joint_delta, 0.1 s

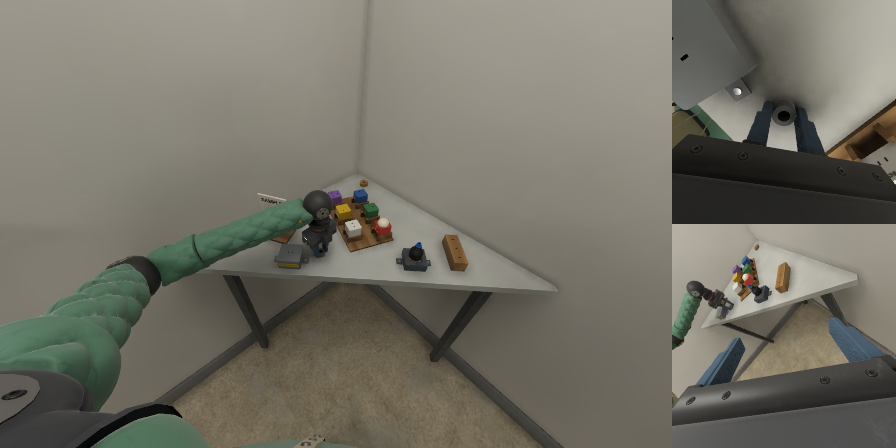R joints -24 32 58 133 -82 87 -6, 419 -552 1107, 65 56 -51, 36 -82 -44, 110. L joints 44 41 -57 110 -122 99 112, 688 180 866, 0 0 -100, 82 -57 0, 29. Torso joints 762. Base. Camera 139 14 1527, 72 15 -68, 20 -98 0

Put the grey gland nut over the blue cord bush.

L501502503503505500501492 B500500500
